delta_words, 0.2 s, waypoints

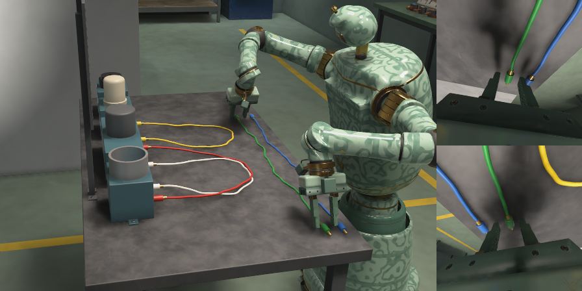R 98 729 1886, -10 91 40, -97 0 -26, 40. L 293 730 1153, 10 91 -40, 97 0 26, 38. Base. Camera 754, 1 41 91, 100 -3 0

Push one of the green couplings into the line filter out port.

R left 1 down 10 tipaway 0 L down 9 tipaway 0 B500500500
